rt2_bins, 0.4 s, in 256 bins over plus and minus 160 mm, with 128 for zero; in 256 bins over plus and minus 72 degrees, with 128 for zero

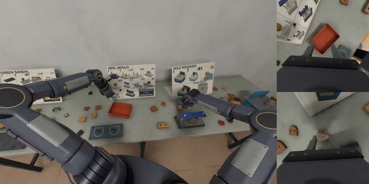R 628 -153 55, 37 5 -93, 14 -99 0, 42. L 456 335 179, 24 -25 -94, -72 -70 0, 58. Base. Camera 51 25 710, 67 21 -71, 30 -95 0

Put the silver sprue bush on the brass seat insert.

0 130 128 121 128 128 128 251 128 128 128 128 128 128 121 128 128 128
